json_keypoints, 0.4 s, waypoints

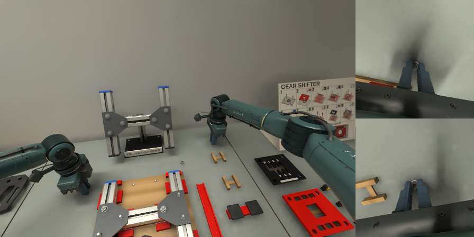R 602 -278 865, 0 0 -100, 100 -3 0, 12. L 459 249 865, 0 0 -100, 100 3 0, 12. Base. Camera 115 -16 1382, 79 -15 -59, -18 -98 0
{"right": {"points": [602.3, -278.9, 985.0, 586.1, -277.8, 865.0, 618.2, -278.8, 864.9]}, "left": {"points": [458.3, 249.3, 984.8, 474.8, 249.5, 864.9, 442.7, 248.4, 864.8]}, "base": [0.0, 0.0, 0.000]}

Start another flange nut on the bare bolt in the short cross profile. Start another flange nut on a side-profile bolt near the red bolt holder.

{"right": {"points": [596.4, -272.2, 995.9, 586.2, -272.0, 876.0, 606.2, -271.4, 875.9]}, "left": {"points": [450.8, 250.7, 995.3, 461.1, 251.3, 875.4, 441.2, 249.5, 875.3]}}
